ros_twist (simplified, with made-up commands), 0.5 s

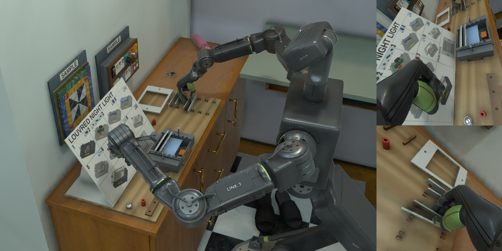R 537 -406 35, -18 2 -98, 98 -5 -18, 8, tips 15 35 124, 23 58 125, 6 59 125, -10 40 66, -21 39 60. L 573 175 143, 0 0 -100, -46 89 0, 0, tips 21 -44 80, 18 -46 124, 6 -44 74, -10 -40 66, -23 -39 60. Base. Camera 60 1225 1181, 22 -76 -61, -96 -29 2

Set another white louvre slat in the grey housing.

right_twist: {linear: {x: 0.000, y: 0.000, z: 0.000}, angular: {x: 0.00, y: 0.00, z: 0.00}}
right_gripper: {position: 0.000}
right_thumb: {thumb_x: 0.001, thumb_y: 0.007, thumb_z: -0.001}
right_index: {index_x: 0.000, index_y: -0.013, index_z: 0.000}
right_middle: {middle_x: 0.000, middle_y: -0.010, middle_z: 0.000}
right_ring: {ring_x: 0.000, ring_y: 0.000, ring_z: 0.000}
right_little: {little_x: 0.000, little_y: 0.000, little_z: 0.000}
left_twist: {linear: {x: 0.000, y: 0.000, z: 0.000}, angular: {x: 0.00, y: 0.00, z: 0.00}}
left_gripper: {position: 0.000}
left_thumb: {thumb_x: 0.000, thumb_y: 0.000, thumb_z: 0.000}
left_index: {index_x: 0.000, index_y: 0.000, index_z: 0.000}
left_middle: {middle_x: 0.000, middle_y: 0.000, middle_z: 0.000}
left_ring: {ring_x: 0.000, ring_y: 0.000, ring_z: 0.000}
left_little: {little_x: 0.000, little_y: 0.000, little_z: 0.000}
cmd_vel: {linear: {x: 0.000, y: 0.000}, angular: {z: 0.000}}
